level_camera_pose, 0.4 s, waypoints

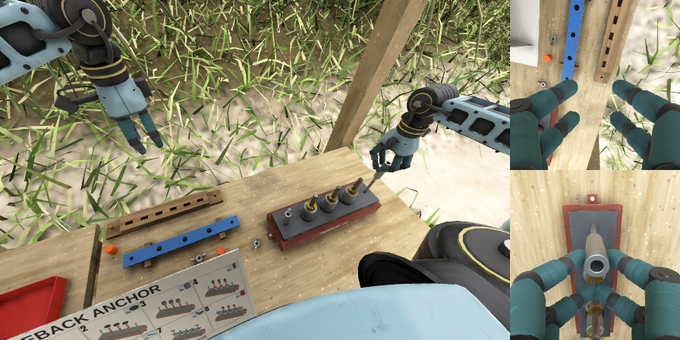R 403 445 383, 1 100 -3, 36 -3 -93, 15, tips 19 -14 131, 19 17 132, -19 5 128, -19 -5 128. L -243 277 319, 0 100 0, -55 0 83, 32, tips 19 24 131, 19 -24 131, -19 -24 131, -19 24 131. Base. Camera 675, 0 77 64, 100 0 0
R601611346501600497536497407015t500500500i500500500m500500500r500500500 L439569330500600500445500583032t500500500i500500500m500500500r500500500 B500500500

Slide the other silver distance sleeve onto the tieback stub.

R601620346501600497536497407000t500518492i500469484m500483490r500517490 Lt500501500m500501500
